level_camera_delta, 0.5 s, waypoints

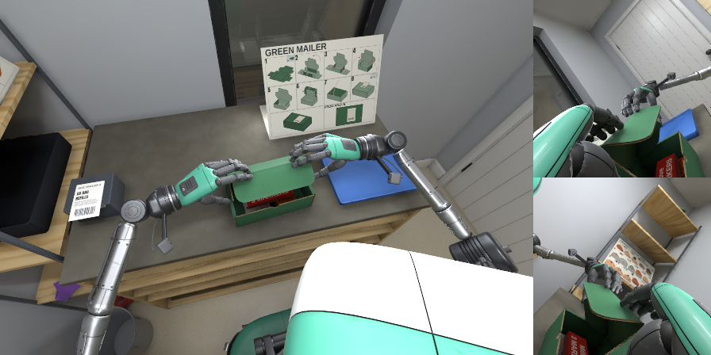R 109 522 368, -74 66 -10, -66 -75 -9, 84, tips 16 -2 125, 21 95 126, 3 99 125, -12 99 122, -27 96 106. L -73 521 308, 66 67 35, -59 75 -31, 86, tips 15 4 125, 21 -97 126, 4 -98 125, -12 -95 121, -28 -95 107. Base. Camera 679, 1 84 55, 100 -1 0

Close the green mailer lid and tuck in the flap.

R515508479502512467503t499498500i500503500m501499500r500500500l499503499 L501509475482488528502t500502499i500498500m500501500r500497500l500497498 B500500500
